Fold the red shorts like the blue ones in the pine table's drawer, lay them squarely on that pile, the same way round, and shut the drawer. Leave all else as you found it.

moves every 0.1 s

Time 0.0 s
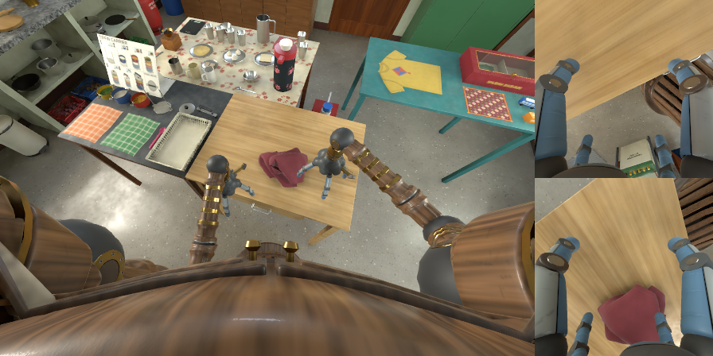C564 R562716357500600500400500505195t500390679i609500679m500609679r391500679e625649273 L449735342500600500600500495195t500610679i610500679m500390679r390500679e437678239

R499499499 L499500499
B496501497
B486502490
B473505481
B460507472
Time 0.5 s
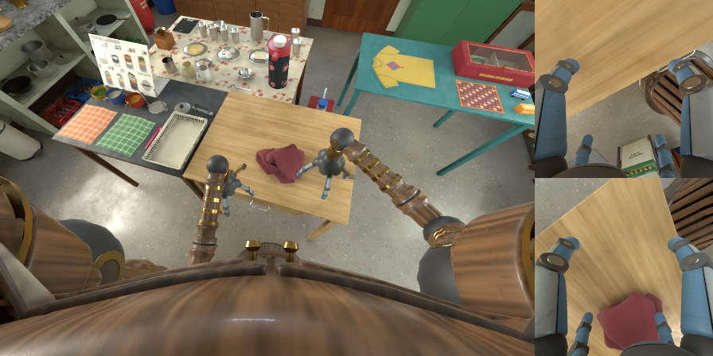C564 R562716355500600499400500505195t500390679i609500679m500609679r391500679e624649274 L449735340500600499600500495195t500610679i610500679m500390679r390500679e437677237

L499497495 B450509465
B443511461
B440512458
B441512457
B445511460
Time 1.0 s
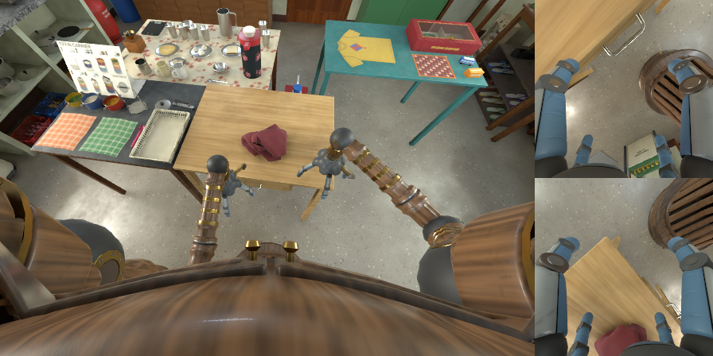C564 R562716357500600500400500505195t500390679i609500679m500609679r391500679e624649279 L449735342500600500600500495195t500610679i610500679m500390679r390500679e437678242

B451510464
B459508471
B470505479
B483502488
hold
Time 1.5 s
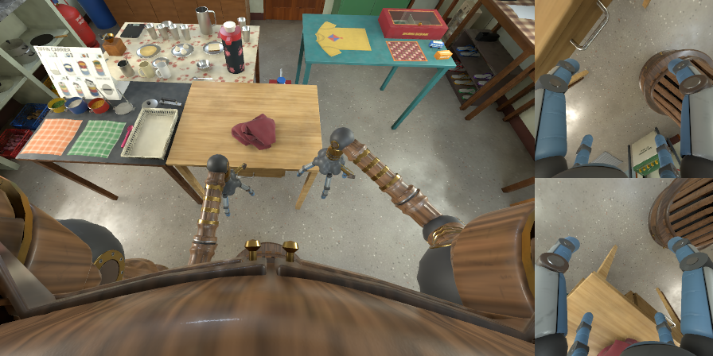C564 R562715358500600500400500505195t500390679i609500679m500609679r391500679e625649276 L449735343500600500600500495195t500610679i610500679m500390679r390500679e437678242

hold
hold
hold
hold
hold
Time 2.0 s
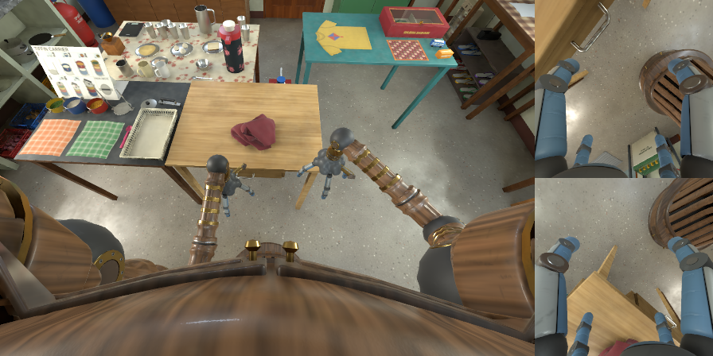C564 R562716356500600500400500505195t500390679i609500679m500609679r391500679e625649273 L449735342500600500600500495195t500610679i610500679m500390679r390500679e437678239

hold
hold
hold
hold
Li502500500r498500499
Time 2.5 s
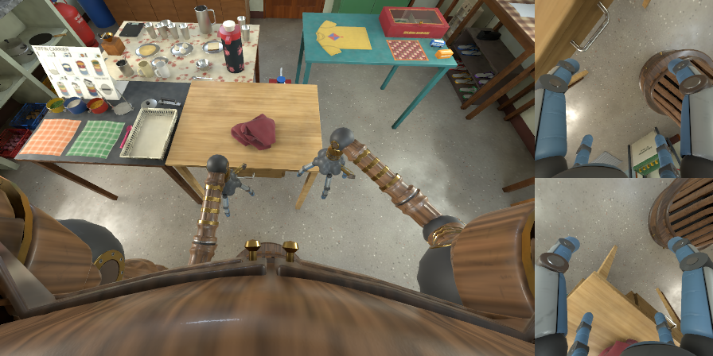C564 R562716356500600500400500505195t500390679i609500679m500609679r391500679e625649273 L449735342500600500600500495195t500610679i610500679m500390679r390500679e437678239

Li510500496r490500496
Li517500492r483500492
Li522500488r477500487
Li523500486r477500486
Li519500487r481500487
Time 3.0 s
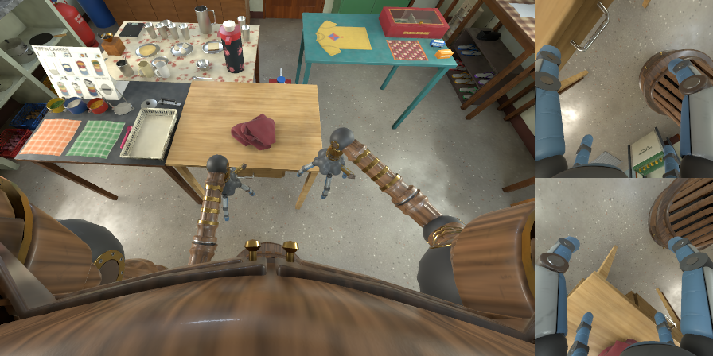C564 R562716356500600500400500505195t500390679i609500679m500609679r391500679e625649273 L449735342500600500600500495195t500610679i638500665m500390679r363500664e437678239

Li512500490r488500491
hold
hold
L500501500502503502500t500495500m500505500
L502503502504506504500t500490500m500511500
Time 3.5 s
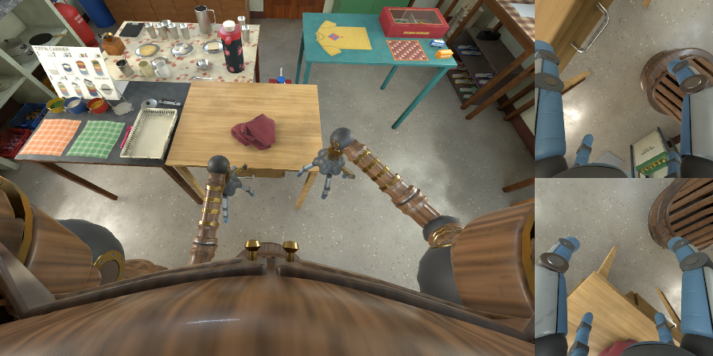C564 R562716356500600500400500505195t500390679i609500679m500609679r391500679e625649273 L450736342498600502600502492193t500606679i641500662m500394679r355500658e437677239

L503504502505508505500t500488500m500512500
L503503502506508504500t500491500m500511500
L502503502506507504500t500493500m500511500
L502503503505507505500t500495500m500511500
L503504502505508505500t500495500m500511500
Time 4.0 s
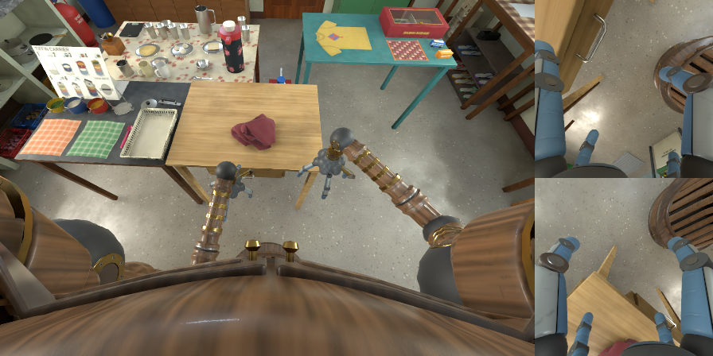C564 R562716357500600500400500505195t500390679i609500679m500609679r391500679e625649273 L451738345490599512597513479160t500592679i641500662m500412679r355500658e436677235

L502504502505508504500t500494500m500511500
L501504502506507504500t500492500m500511500
L502503503506507504500t500492500m500512500
L502503502505508505500t500492500m500512500
L502504502505508505500t500492500m500512500
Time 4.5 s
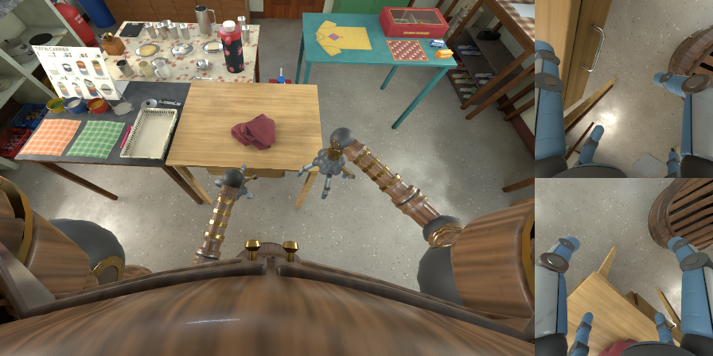C564 R562716357500600500400500505195t500390679i609500679m500609679r391500679e625649273 L452740347484596523591523466131t500580679i641500662m500430679r355500658e435676230

L502504502506507504500t500492500m500512500
L502503502506507504500t500492500m500512500
L502503502505508504500t500492500m500512500
L503504502505508504500t500490500m500512500
L502504503505507505500t500489500m500513500
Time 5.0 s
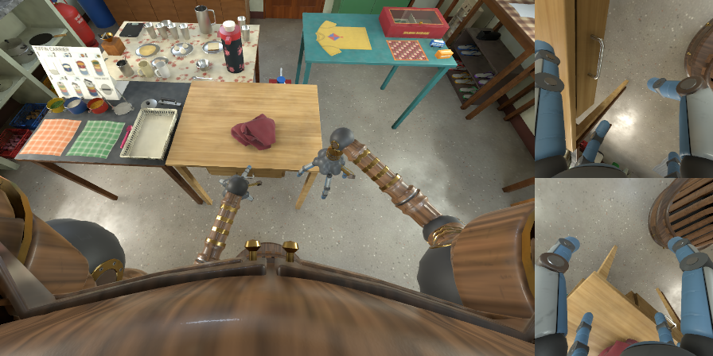C564 R562716357500600500400500505195t500390679i609500679m500609679r391500679e625649273 L454742349481592534584533457103t500568679i641500662m500446679r355500658e433676226

L502504503506507505500t500488500m500513500
L502504502506508504500t500488500m500513500
L502504501505508504500t500487500m500513500
L501503502505507504500t500487500m500513500
L502503503505507504500t500487500m500506500
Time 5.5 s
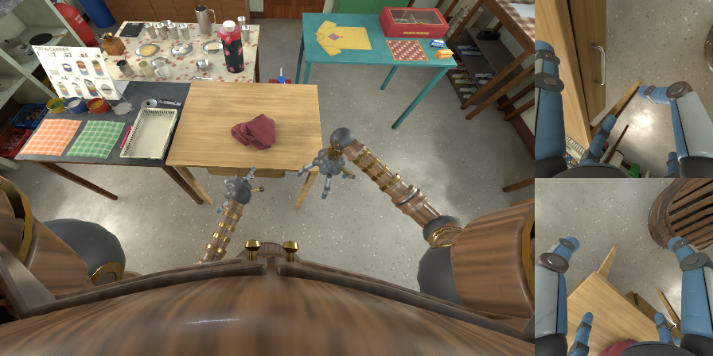C564 R562716357500600500400500505195t500390679i609500679m500609679r391500679e625649274 L455744351479586547573546449060t500546679i641500662m500467680r355500658e432675222

L502504502505508505500t500487499m500505499
L502504502506508505500t500487499
L501504502506507504500t500497499i505500496m500507498
L501503502505507504500t500491495i502500498m500519491r505500504
L502503502505508504500t500497500i505500496m500500501r499500500
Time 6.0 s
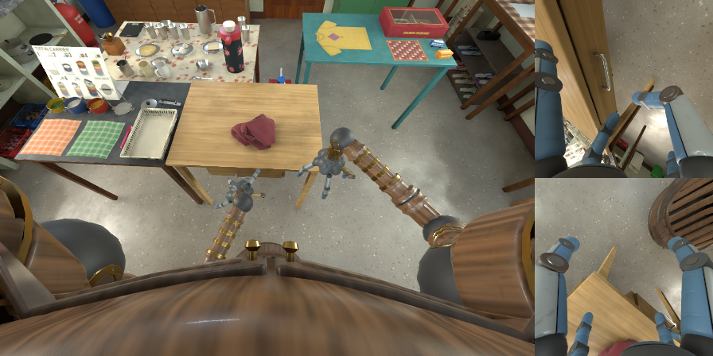C564 R562716357500600500400500505195t500390679i609500679m500609679r391500679e625649274 L457746354479579558561557444031t500531676i641500662m500480675r357500659e429674219

L502504502505508504500t500499502
L501504502506507505500t500501503m500490504
L501504502506507505500t500498499i503500497m500503498r499500500
L502504502505508504500t500498500i503500497m500498500r499500500
L502504503505508504500m500498501
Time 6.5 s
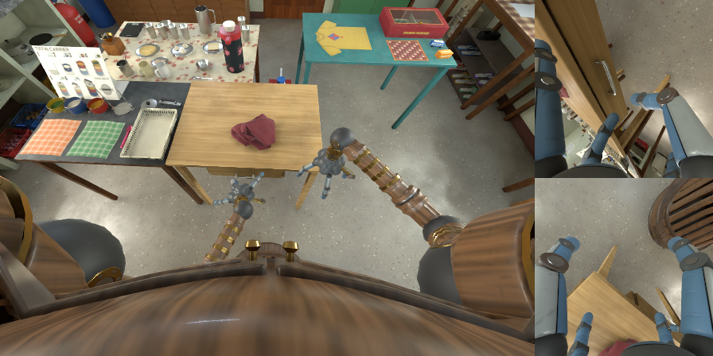C564 R562716357500600500400500505195t500390679i609500679m500609679r391500679e625649274 L458748356482571568547567442037t500530678i643500660m500473678r354500658e427673217

L502504503505508504500i504500496
L501504502505507504500
L501503502506507504500
L501504502506508504500i503500497
L501504502505508505500
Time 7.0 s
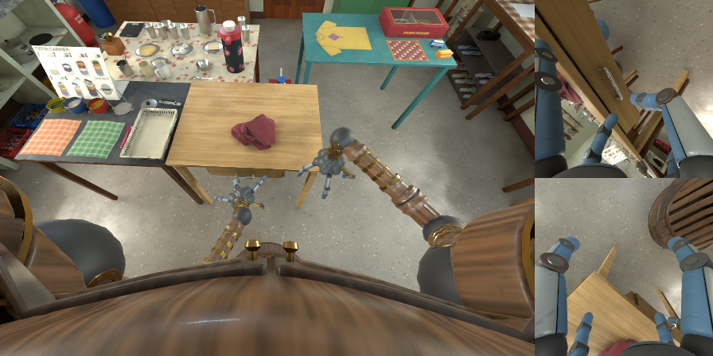C564 R562716357500600500400500505195t500390679i609500679m500609679r391500679e625649274 L459750358486563576534575444039t500530679i643500661m500471679r354500657e425672215

L501504502505507505500
L502504503505507504500i503500497
L502504503505508504500
L502504503505508504500
L501504502505508504500i503500497
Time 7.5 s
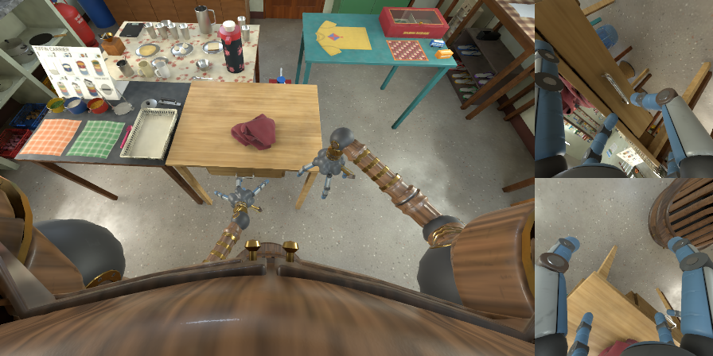C564 R562716357500600500400500505195t500390679i609500679m500609679r391500679e625649274 L461752360493554584518583447039t500530679i641500662m500471679r354500657e424672215

L500503503506507504500
L501503503506507504500i503500497
L502504503505508505500i503500497
L501504502505508505500i506500495e497501504
L501503502505507504500
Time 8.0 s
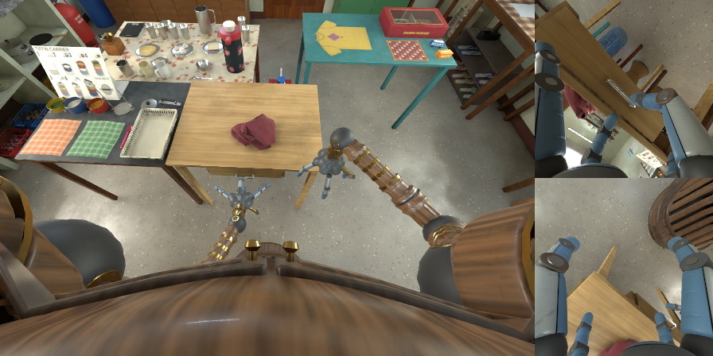C564 R562716357500600500400500505195t500390679i609500679m500609679r391500679e624649274 L462754362501545589503589455039t500530679i641500662m500471679r354500657e424672216

L501504502505507504500i507500493
Li503500497
Li502500498
L499499500500500500500
Li505500496
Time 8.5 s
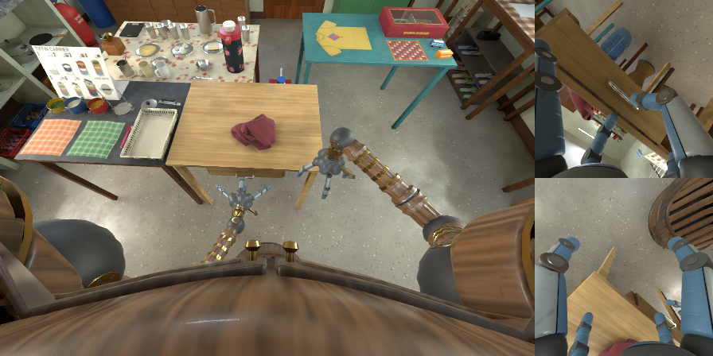C564 R562716357500600500400500505195t500390679i609500679m500609679r391500679e625649274 L463755363505542591498591458039t500530679i643500660m500471679r354500657e424673217

hold
L499500499i502500498
hold
L499502503t500495500m500505500
L500505510
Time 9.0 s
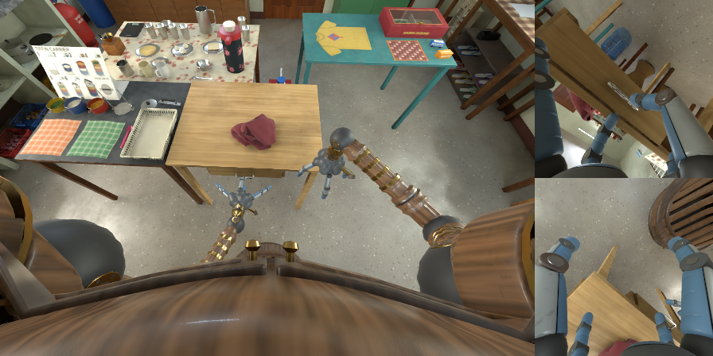C564 R562716357500600500400500505195t500390679i609500679m500609679r391500679e625649274 L463756364504542591498591458035t500527679i646500657m500472679r354500657e424673218

L500507516t500495500m500505500
L500507518t500499499m500502499
L500508517t500492496i496500503m500512494r503500503
L501508517t500498500i499500500m500502500r499500500
L500507515t500495498i499500501m500509496r502500502
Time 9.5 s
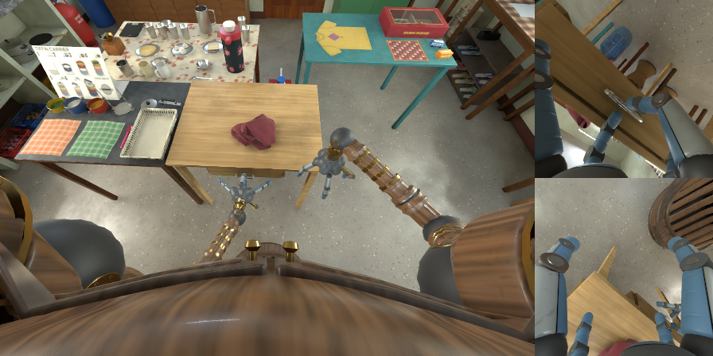C564 R562716357500600500400500505195t500390679i609500679m500609679r391500679e625649273 L464760374505542591498591458020t500521677i644500659m500481677r354500658e427675227

L499505510t500487493i496500504m500519489r504500503
L499503507t500501502i502500499m500497502r499500499
L500503506t500500501i499500501m500501500r498500498
L500503505t500496498i496500504m500506497r501500500
L500501503t500504502i502500498m500493504r495500496
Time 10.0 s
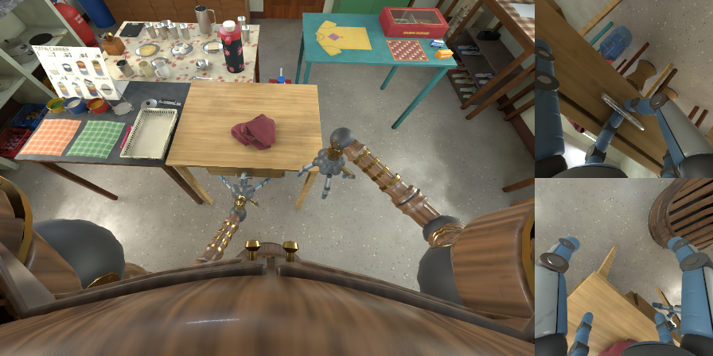C564 R562716357500600500400500505195t500390679i609500679m500609679r391500679e625649273 L464762378504542591498591458005t500514675i642500661m500489673r361500664e428677232

Li503500497r495500496
Lm500489506r495500496
Lt500497501m500502502r496500496
Lt500495500
Lt500494500m500506499
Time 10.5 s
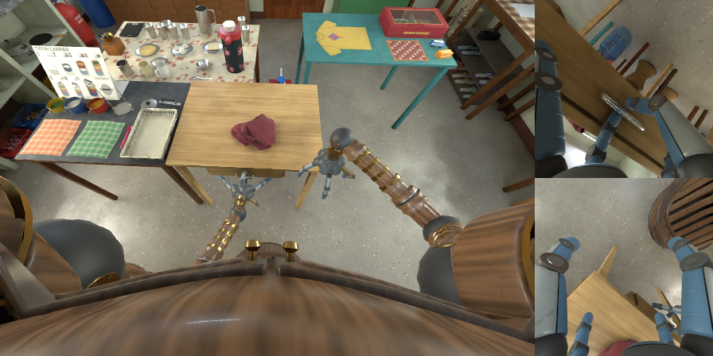C564 R562716357500600500400500505195t500390679i609500679m500609679r391500679e625649273 L464762378505542591498591458016t500518679i643500661m500482680r357500660e428677232

Lt500495500m500507499
Lt500495500m500506500
Lt500495500m500505500
Lt500495500m500506500
Lt500495500m500506500
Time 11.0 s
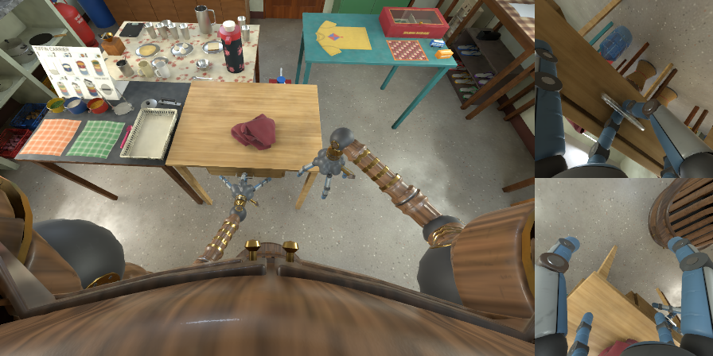C564 R562716357500600500400500505195t500390679i609500679m500609679r391500679e625649273 L464762378505542591498591458000t500510679i643500661m500490680r358500662e428677232

Lt500497498i503500497m500505497
Lt500488492i500500499m500517488r499500499
Lt500479484i497500502m500530476r502500501
Lt500473479i495500504m500537468r505500504
Li495500504m500534470r506500504
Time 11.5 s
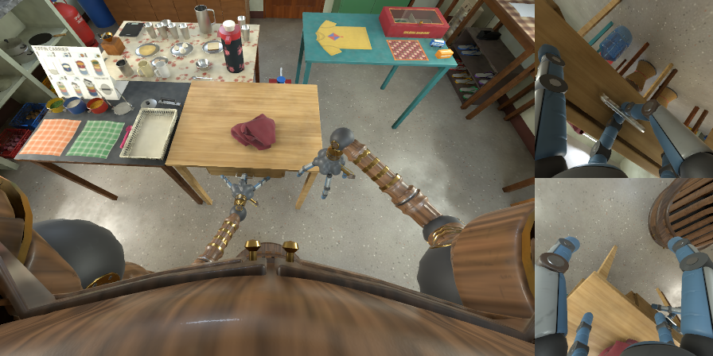C564 R562716356500600500400500505195t500390679i609500679m500609679r391500679e625649273 L464763378504542591498591458000t500507677i634500667m500498675r365500667e429677232

Lt500476482i496500503m500532472r504500503
Lt500474481i497500502m500533471r503500502
L499498494500501500500i497500502
L499498491t500473480
L499498488i498500501r499500499
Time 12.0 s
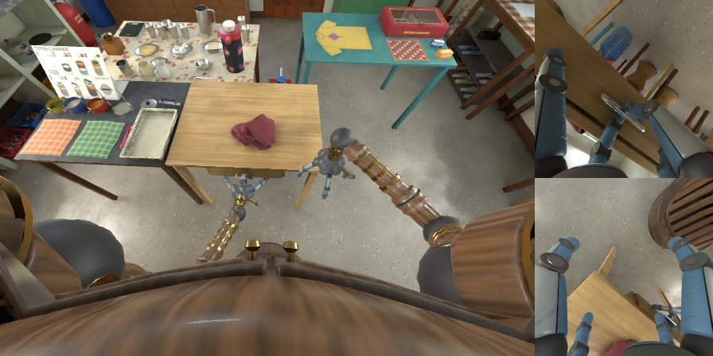C564 R562716356500600500400500505195t500390679i609500679m500609679r391500679e625649273 L464762378505542591498591458000t500508678i630500670m500497676r373500672e428676232

L499498486i498500501
L499498486i497500501
L499498486i496500502
L499498483i495500503m500534470
L498498478t500472479i493500503
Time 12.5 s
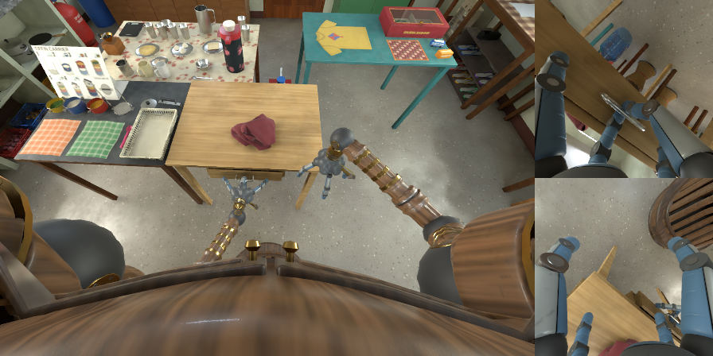C564 R562716356500600500400500505195t500390679i609500679m500609679r391500679e625649273 L464762372505542590498591458000t500508678i624500674m500497676r376500674e427676228

L498498474i495500503
L498498473i496500502
L498498473i496500502
L498498473i498500501
L498498473i498500500
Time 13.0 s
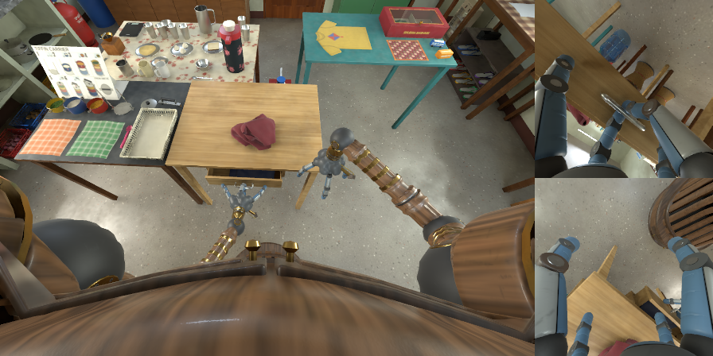C564 R562716356500600500400500505195t500390679i609500679m500609679r391500679e625649273 L463762361505542590498591458000t500509679i618500677m500497676r376500674e423674220

L498498473i499500500
L498498473i498500500
L498498473
L498498473
L498498473
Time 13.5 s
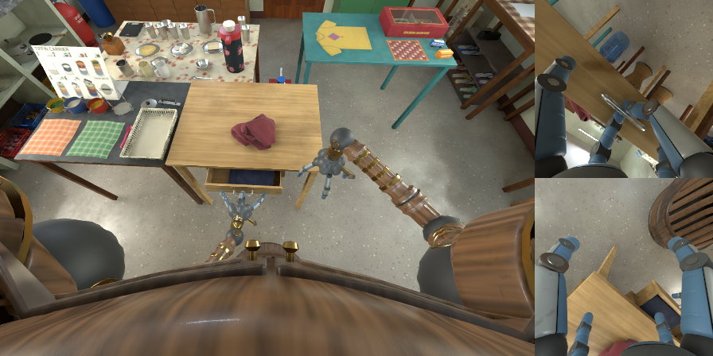C564 R562716356500600500400500505195t500390679i609500679m500609679r391500679e625649273 L462762350505542590498591458000t500509679i615500677m500497676r376500674e418671213

L498498472
L498498472
L498498473
L498498473e494493485
L498498473
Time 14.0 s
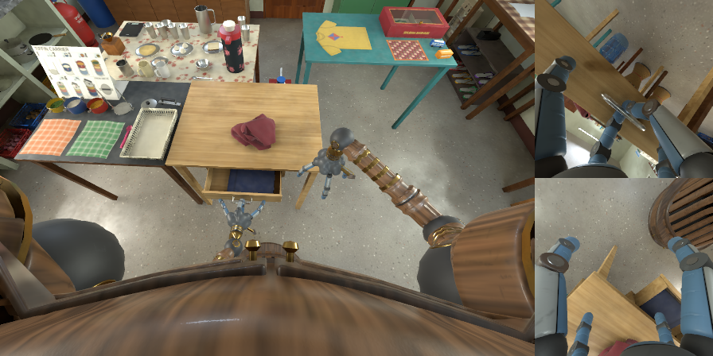C564 R562716356500600500400500505195t500390679i609500679m500609679r391500679e625649273 L462762338505542590498591458000t500509679i615500677m500497676r376500674e414668207

L498498473
L498498475
L498498480
L499499484
L499498486
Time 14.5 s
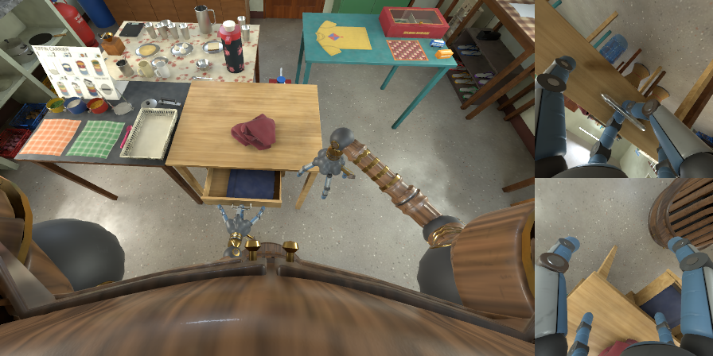C564 R562716356500600500400500505195t500390679i609500679m500609679r391500679e625649273 L461762331505542591498591458000t500509679i615500677m500497676r376500674e411665203

L499498487
hold
hold
hold
L499498488
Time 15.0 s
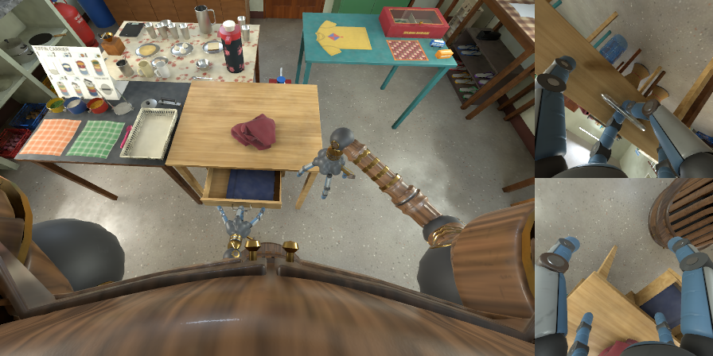C564 R562716356500600500400500505195t500390679i609500679m500609679r391500679e625649273 L461762329505542591498591458000t500509679i615500677m500497676r376500674e410665202

L499498483
L498498480
L498498480
L498498480
L499498481
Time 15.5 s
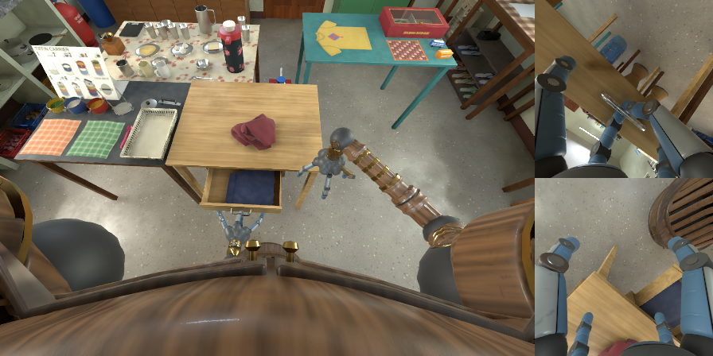C564 R562716356500600500400500505195t500390679i609500679m500609679r391500679e625649273 L461762323505542591498591458000t500509679i615500677m500497676r376500674e407663199

L499498480e498494490
L498498480
L498498480
L499498481
L499498480
